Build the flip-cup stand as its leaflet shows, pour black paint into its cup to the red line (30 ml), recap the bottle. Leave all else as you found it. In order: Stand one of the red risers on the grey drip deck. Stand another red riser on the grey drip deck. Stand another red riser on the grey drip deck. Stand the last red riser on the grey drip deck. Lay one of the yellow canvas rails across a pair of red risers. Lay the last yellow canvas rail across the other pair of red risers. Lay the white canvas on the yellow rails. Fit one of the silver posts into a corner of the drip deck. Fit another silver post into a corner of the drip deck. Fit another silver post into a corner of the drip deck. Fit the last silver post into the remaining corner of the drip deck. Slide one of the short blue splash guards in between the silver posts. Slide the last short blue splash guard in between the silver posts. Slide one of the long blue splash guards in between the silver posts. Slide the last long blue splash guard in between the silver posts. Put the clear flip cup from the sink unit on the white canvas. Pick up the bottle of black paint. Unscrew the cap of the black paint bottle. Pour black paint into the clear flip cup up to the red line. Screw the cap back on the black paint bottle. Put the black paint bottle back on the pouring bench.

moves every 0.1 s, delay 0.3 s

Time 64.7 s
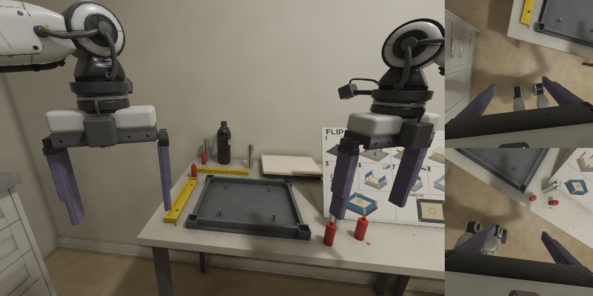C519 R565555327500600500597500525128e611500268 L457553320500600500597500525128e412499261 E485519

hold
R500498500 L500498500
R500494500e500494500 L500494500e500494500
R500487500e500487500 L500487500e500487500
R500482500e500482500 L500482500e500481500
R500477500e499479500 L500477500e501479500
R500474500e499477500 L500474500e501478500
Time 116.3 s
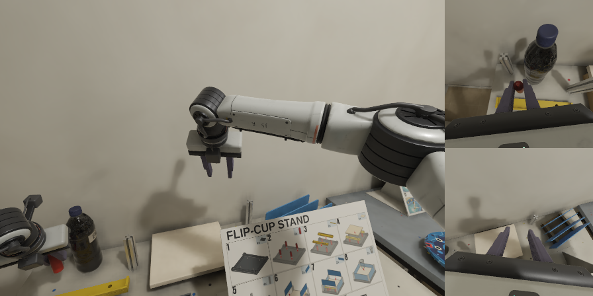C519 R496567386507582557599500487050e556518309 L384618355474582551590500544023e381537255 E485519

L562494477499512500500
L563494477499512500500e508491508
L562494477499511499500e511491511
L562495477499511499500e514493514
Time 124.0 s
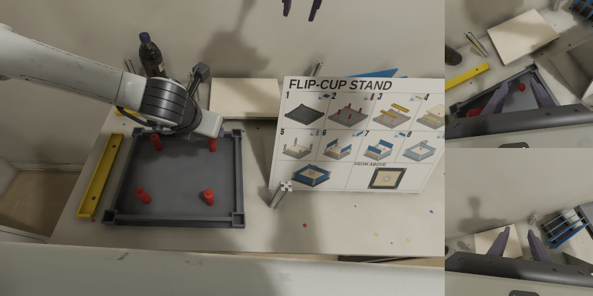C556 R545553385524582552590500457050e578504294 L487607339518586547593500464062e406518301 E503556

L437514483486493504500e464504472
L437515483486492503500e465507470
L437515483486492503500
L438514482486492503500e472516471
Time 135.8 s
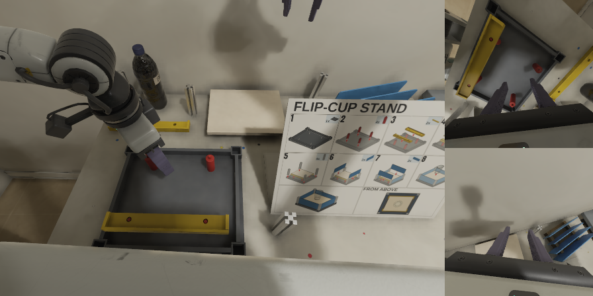C556 R545553385524582552590500457050e578504294 L460602312507599507431500572062e386515287 E503556

L486507528501464501500
L486508528500464501500
L486508527500463500500e508501507
L486507527501463500500
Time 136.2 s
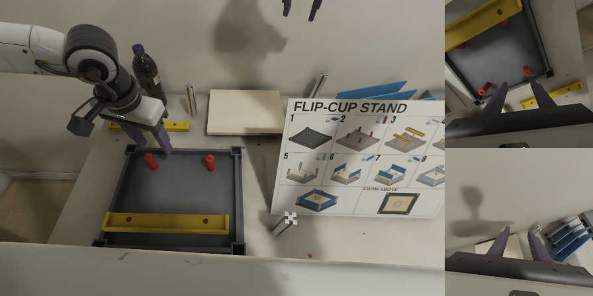C556 R545553385524582552590500457050e578504294 L454606324503599510403500523062e387516288 E503556

L486506527501463500500
L486507527500463500500
L487508527500463500500
L487508527501463500500
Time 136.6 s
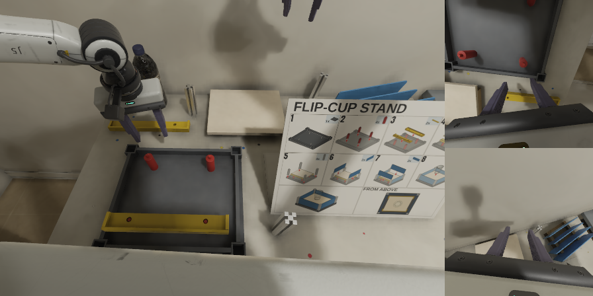C556 R545553385524582552590500457050e578504294 L448609336497600509405500468062e390518291 E503556

L487507527501464501500
L486507526500464501500e517503511
L487507525500465500500
L489506523501469500500
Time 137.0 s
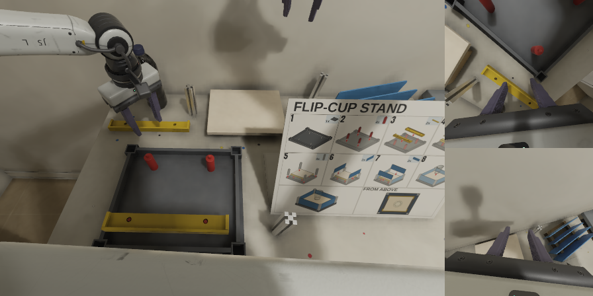C556 R545553385524582552590500457050e578504294 L442613348493600506438500422062e395521295 E503556

L490505518501474500500
L494504513501482500500
L497502508501490501500
L499501503500496501500
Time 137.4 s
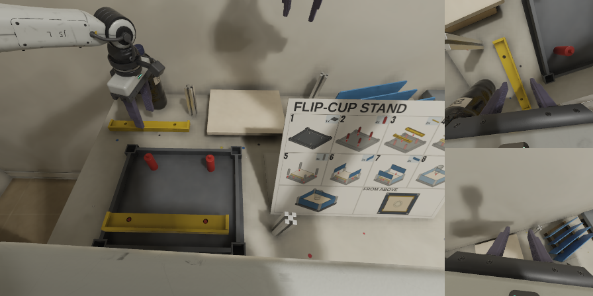C556 R545553385524582552590500457050e578504294 L437616358491600501484499401062e402523299 E503556

L499500501500499500500
hold
hold
hold
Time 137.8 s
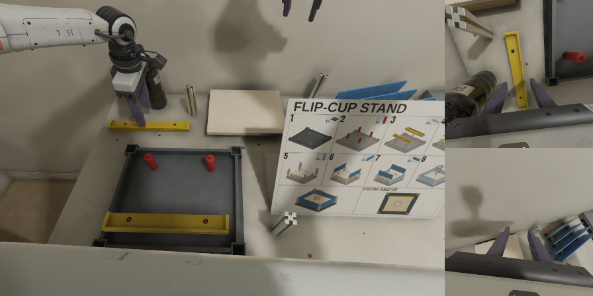C556 R545553385524582552590500457050e578504294 L435617361490599500498499400062e405525301 E503556

L500509500
L500519500
L500526500
L500527500
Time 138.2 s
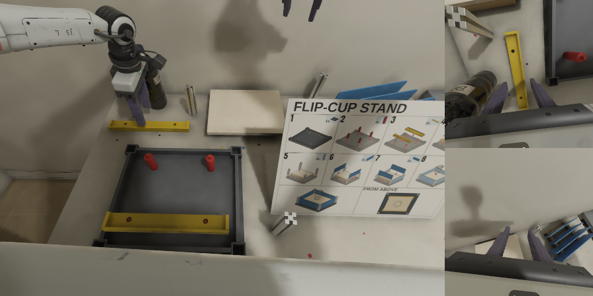C556 R545553385524582552590500457050e578504294 L435617362490600500498500400062e404525301 E503556

L500522500501500500500
L499514500
L500507500
hold
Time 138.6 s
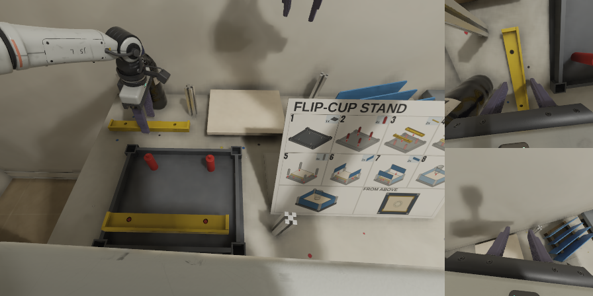C556 R545553385524582552590500457050e578504294 L435628361490600500497500400062e406531302 E503556

hold
L500499500500500500460
L499499500500500500460
L499500500500500500460
hold
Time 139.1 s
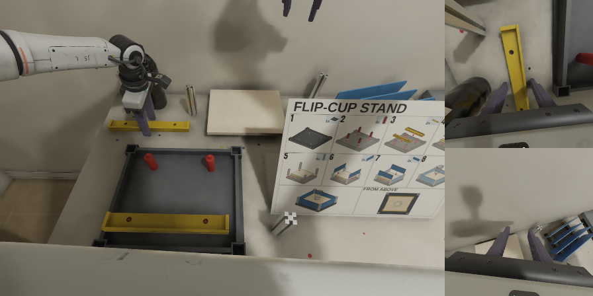C556 R545553385524582552590500457050e578504294 L435630361490600501498500400062e407533302 E503556

hold
hold
hold
L501500500500500500460
L501500500500500500462
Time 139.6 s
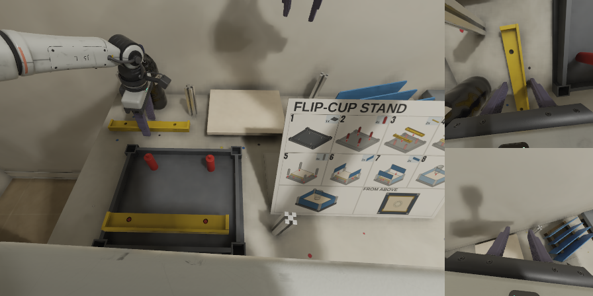C556 R545553385524582552590500457050e578504294 L435630361490600501498500400062e406533302 E503556

hold
L500500500
hold
hold
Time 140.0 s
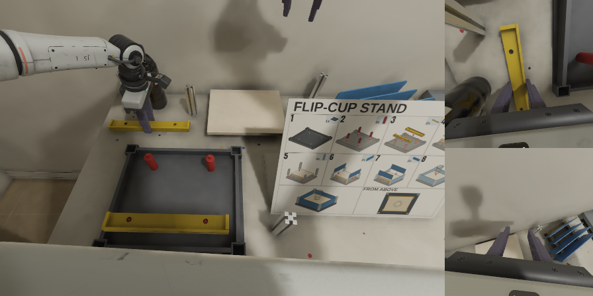C556 R545553385524582552590500457050e578504294 L435630361490600501498500400037e406533302 E503556

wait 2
L500489501
L500478500500502500500
L499469498499512499500
L498466495497525499500
L496466490497533498500
L493468484497536498500
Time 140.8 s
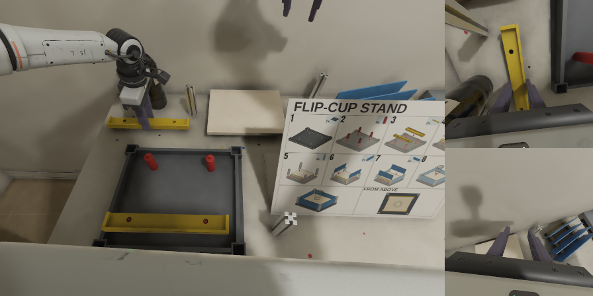C556 R545553385524582552590500457050e578504294 L435626361490600501496501400037e405530302 E503556

L490471478497538498500
L490475474497538498500
L495480474497538498500e479489482
L502482476497538498500
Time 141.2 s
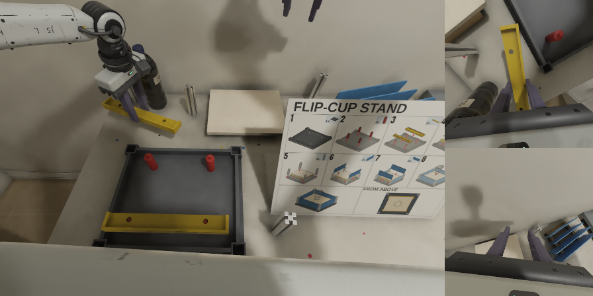C556 R545553385524582552591500457050e578504294 L433611357493600501452498412037e397523297 E503556

L511484476498538498500
L519484476498538498500
L528484476499538498500
L535484476499538498500
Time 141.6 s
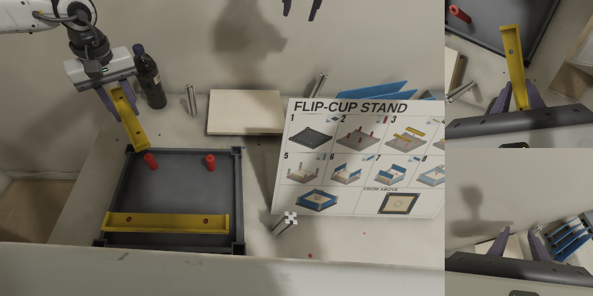C556 R545553385524582552590500457050e578504294 L431601346497600501411497454037e387518289 E503556

L539486478499538497500e509492506
L539488479500538497500
L537493481500538497500
L533498484501538498500
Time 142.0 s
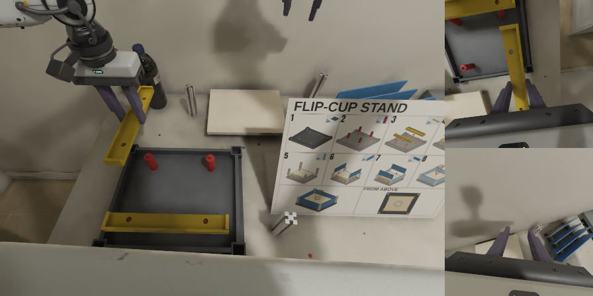C556 R545553385524582552590500457050e578504294 L443594336500600501401500510037e386516287 E503556

L528505487501538497500
L523510489501538497500
L518516491502537497500e506507506
L515521492503537497500
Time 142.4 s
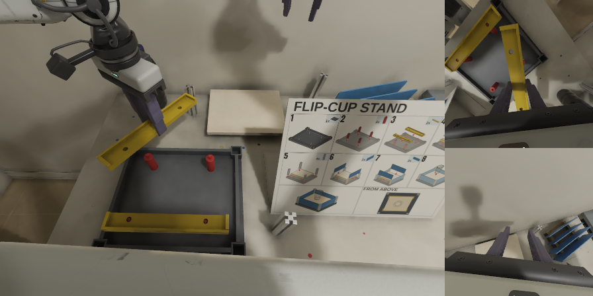C556 R545553385524582552590500457050e578504294 L459591327503600500423502564037e391515291 E503556

L509523495503533498500
L505522497502527498500
L502517499501519499500
L500511500501511499500
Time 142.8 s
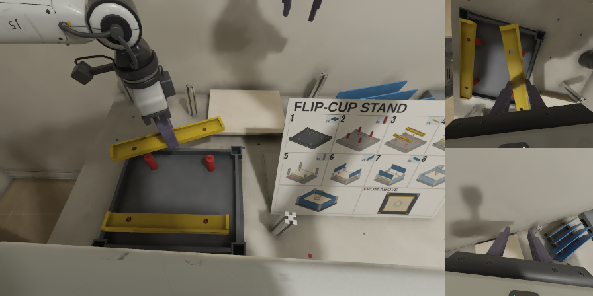C556 R545553385524582552590500457050e578504294 L467598323508600500471502596037e394518294 E503556

L501505500501505499500
hold
hold
hold
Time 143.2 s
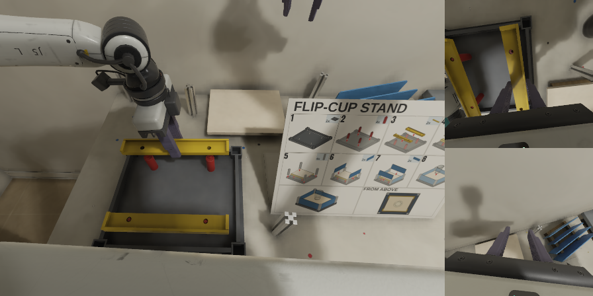C556 R545553385524582552590500457050e578504294 L469606322510600500501500600037e394523295 E503556

hold
L499501500
L499503500499500500500
L500505499
L500505499
L500505500
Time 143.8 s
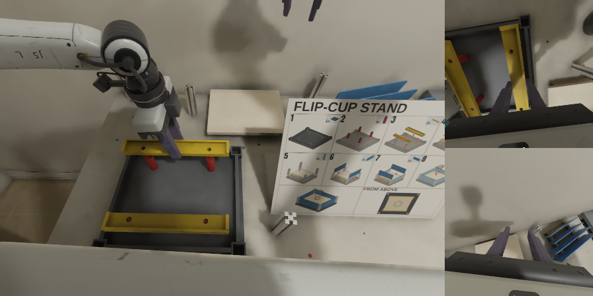C556 R545553385524582552590500457050e578504294 L469607322510599500502500600037e394523295 E503556

L500505500
L500505500
L500505500
L501505500
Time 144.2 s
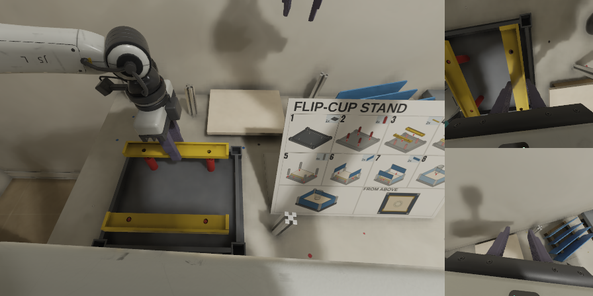C556 R545553385524582552590500457050e578504294 L469609322510600499502501600037e394525295 E503556

L500505500
L500505500
L500506500
L500505500
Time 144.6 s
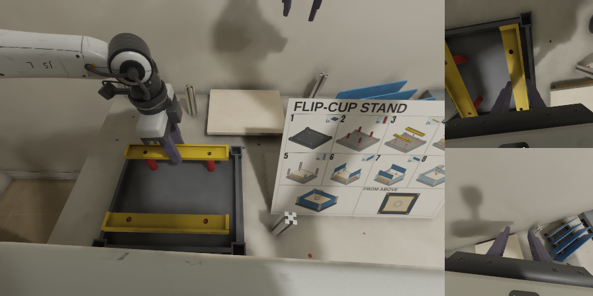C556 R545553385524582552590500457050e578504294 L469611322510599499502501600037e395526295 E503556

L500503500
hold
hold
L500500500
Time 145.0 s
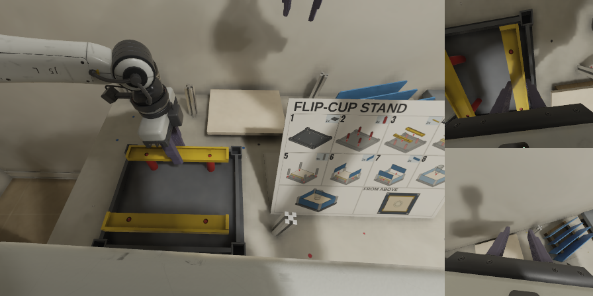C556 R545553385524582552590500457050e578504294 L469614322510599499502501600037e395527296 E503556

hold
hold
hold
L500500500500500500525
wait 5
R501503499499502500540 L500497500
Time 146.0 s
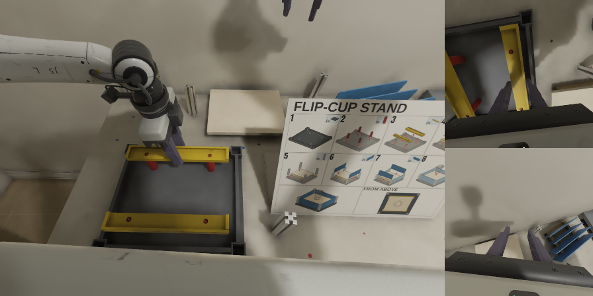C556 R545553385524582552590500457050e578504294 L469614322510599499502501600052e395527296 E503556

R503511495497506502540 L500489500
R506522491494511503540 L500479502500500500540
R509533487491518505540 L502469510500500500540
R511542484489523508540 L505464522500500501540
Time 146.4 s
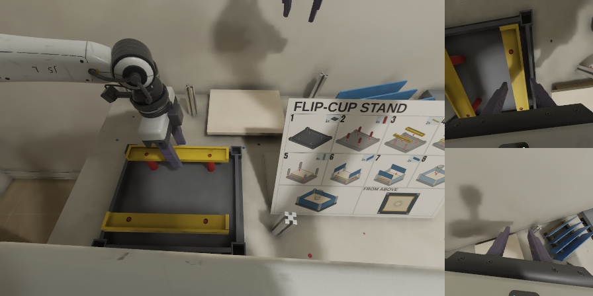C556 R545554385525583551589500455050e578504294 L469613322510599499502501600062e395527296 E503556

R511549482489527511540 L509466536500501501540
R512552480489529512525 L512471547500501501536
R511553480489529513500 L513475552
R510552481491529515500 L513480553500500502500
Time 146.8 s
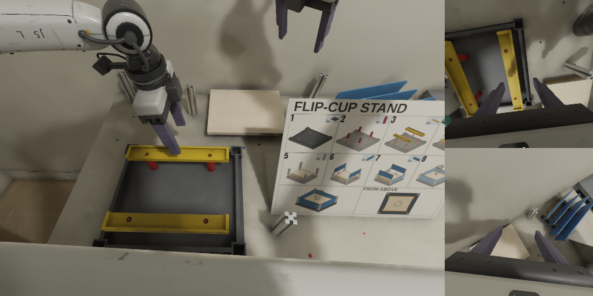C556 R549570379528591530573501431100e575510297 L470599329509600499503500600090e396522296 E503556

R509551482493529516500 L513490555501501502500
R508547484495527515500 L512506551501501502500
R506540487497523513500 L508529538501501502500
R505530490499517510500 L505544524502501502500
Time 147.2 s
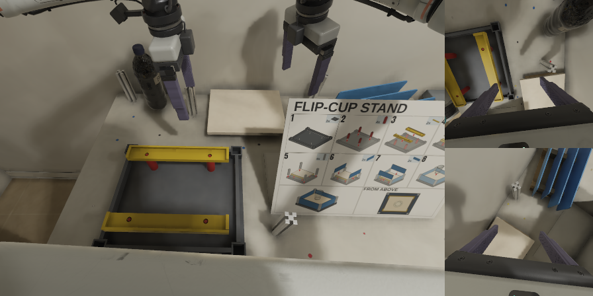C556 R554593370515599506535500406115e576523299 L476589352508600498504501600115e411519303 E503556

R503519494500511507500 L502545512
R501511497500506504500 L500537504502500501500
R500504499 L498526501
R500501499500501500500 L499515500
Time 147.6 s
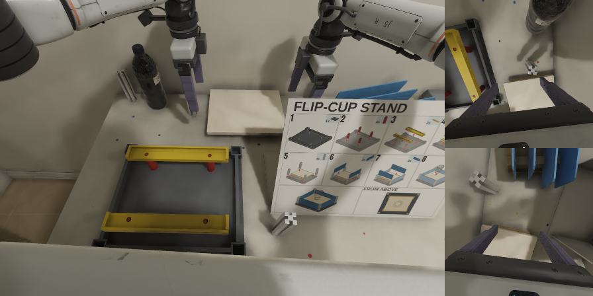C556 R556609365498600500504500400115e586533297 L480601366505600498505502600115e429526308 E503556

L500506500
L500502500
hold
hold
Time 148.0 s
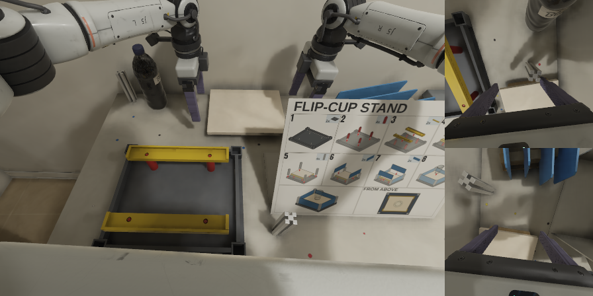C556 R557611364496600500500500400115e588534296 L479611366505600499505500600115e430532308 E503556

hold
R497511501500499500500 L502510500500500501500e505502500
R494522501 L504521500e509506500
R495525501 L505523500e510511501
R496520501 L504519500
R497516500500500500500 L503515499
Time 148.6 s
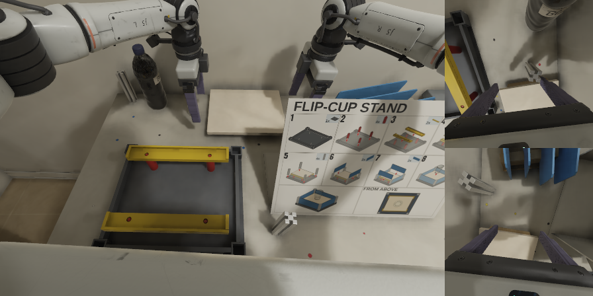C556 R556612365496600500500500400115e588535296 L480613367504600500505500600115e431533308 E503556

R497511500 L503511500
R497506500 L503507500
R495502500 L505502500
R489500500 L511500500
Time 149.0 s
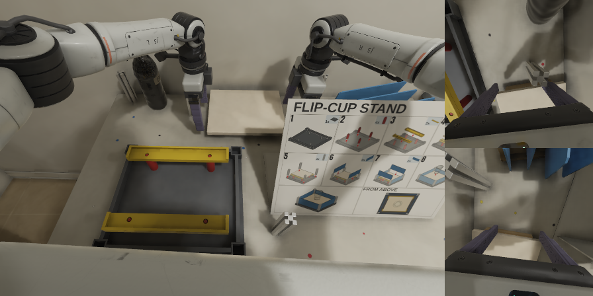C556 R554622365496600500501500400115e585540297 L481622366504600499505500600115e434538308 E503556

R483499500 L517500500
R482499500 L518499499
hold
L517500497
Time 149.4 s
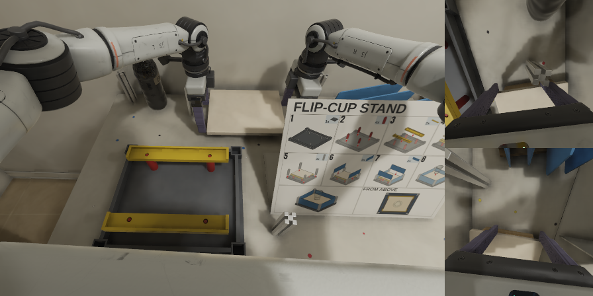C556 R553624365497600500500500400115e583541297 L483624367503600500504500600115e437539308 E503556

hold
R483498499 L517498497
R483490499 L517491497
R483480499500496505500 L517480497
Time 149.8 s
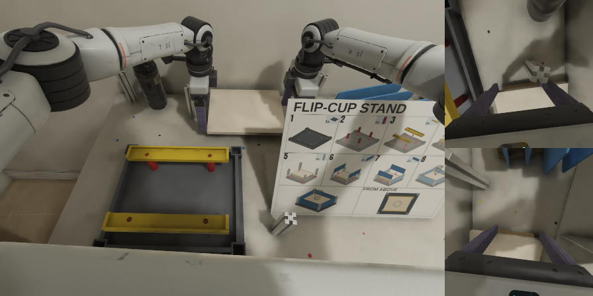C556 R553624365500600500497500400115e582541298 L483624367500600500503500600115e440539308 E503556

R483469500 L517468497
R482462499 L516461497
R482457499 L516457497
R483455499 L517456497
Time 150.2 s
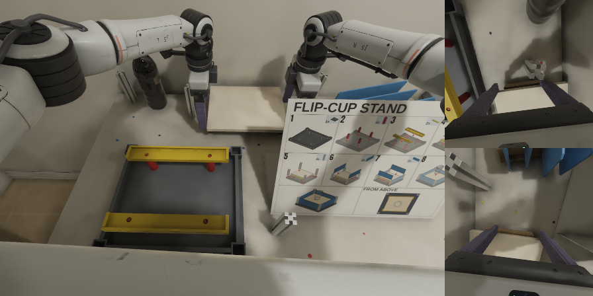C556 R553618365500600500497500400115e583539297 L483618367500600500503500600115e439537308 E503556

R483454499 L517455497
R483454499 L517454497
R483455499 L517454497
R483455499 L517455497
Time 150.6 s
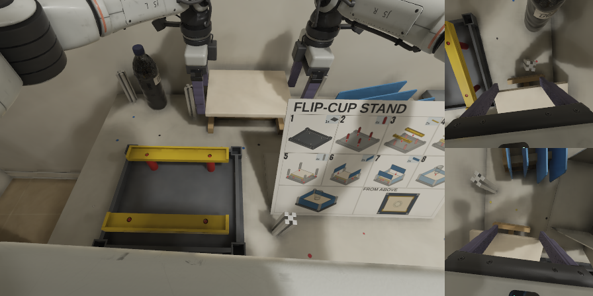C556 R553601365500600500497500400115e585531297 L483601367500600500503500600115e437528308 E503556

R482455499 L516455497
R482455499 L516455496
R482455497 L516456495
R480455494 L514457492
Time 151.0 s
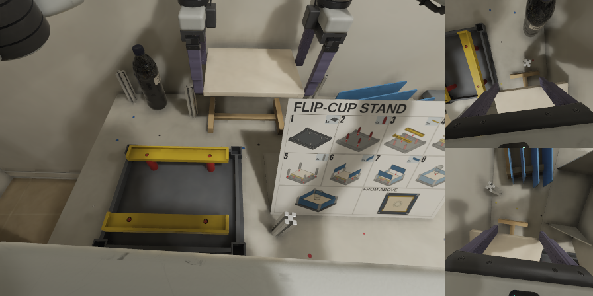C556 R553582365500600500497500400115e584522297 L483582367500600500503500600115e438519307 E503556

R475459488 L509460485
R469465480 L503465478
R464475472 L498476471
R461486466e512490492 L495486465e455487490
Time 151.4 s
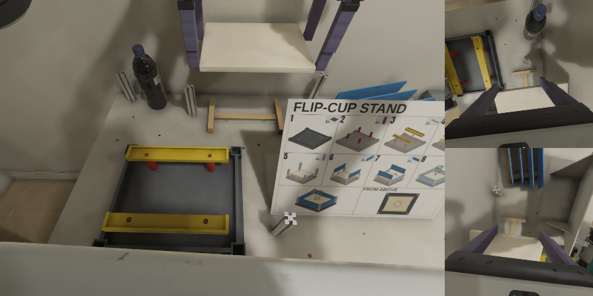C556 R552564364500600500498500400115e580513296 L482564365500600500502500600115e440511305 E503556

R459494463 L493494462
R458499462 L492498461
R458501463 L492501461
R459501463 L492501461
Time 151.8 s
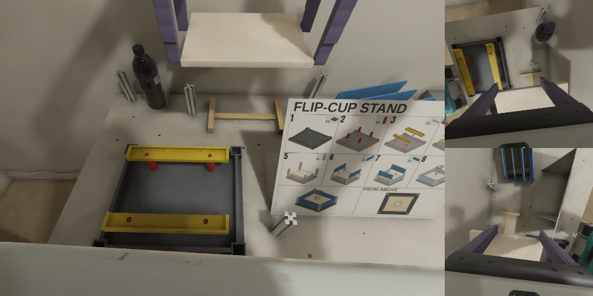C556 R543555352501600500498500400115e584507293 L474555354499600500502500600115e425503302 E503556

R459501462 L492500461
R459501462 L492500462
R459501463 L492501462
R459501463 L492502462
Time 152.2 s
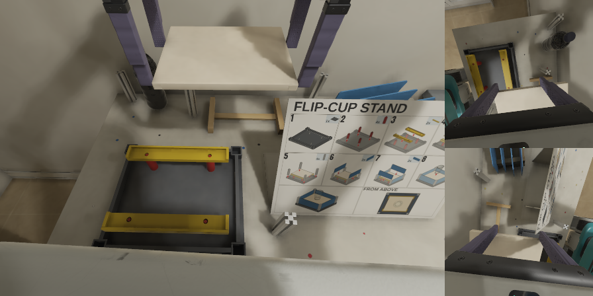C556 R533556336501600500498500400115e589506291 L463557338499600500502500600115e406503296 E503556

R459501462 L492501462e471504478
R458501462 L492501463
R458501463 L491501463
R458501463e486492502 L491502463
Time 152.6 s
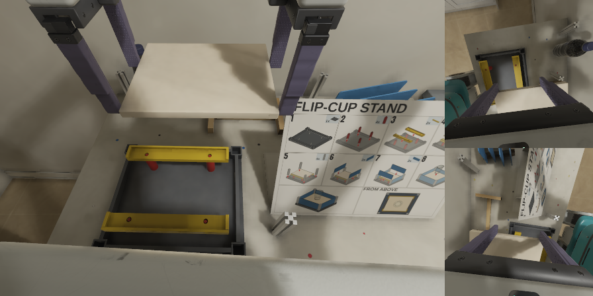C556 R522558321501600500498500400115e589505290 L453558322499600500502500600115e391505287 E503556

R459503463 L492504464
R460507464 L492507465
R462516469 L495516469
R466525474 L499526475
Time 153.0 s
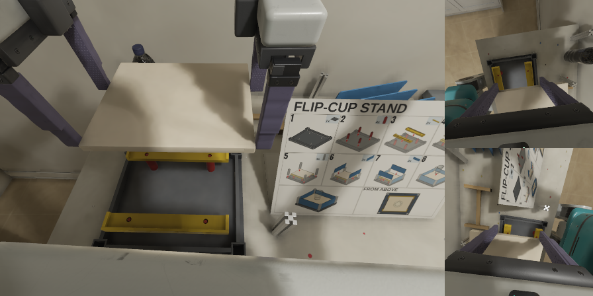C556 R512559306502600500498500400115e584502291 L442560307499600500502500600115e379508276 E503556

R471533483 L504535483
R476538491 L509539491e492515489
R480540496 L513541496
R482540498 L515542498
